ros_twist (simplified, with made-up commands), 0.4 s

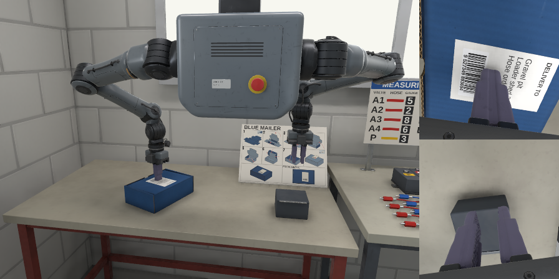R 342 -225 192, 0 0 -100, 6 -100 0, 23. L 294 364 93, -1 -2 -100, -42 -91 3, 0. Base. Camera -912 -72 599, 95 16 -26, 17 -99 0

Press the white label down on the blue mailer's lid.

right_twist: {linear: {x: 0.000, y: 0.000, z: 0.000}, angular: {x: 0.00, y: 0.00, z: 0.00}}
right_gripper: {position: 0.023}
left_twist: {linear: {x: -0.024, y: -0.051, z: -0.012}, angular: {x: 0.00, y: 0.00, z: 0.00}}
left_gripper: {position: 0.000}
cmd_vel: {linear: {x: 0.000, y: 0.000}, angular: {z: 0.000}}
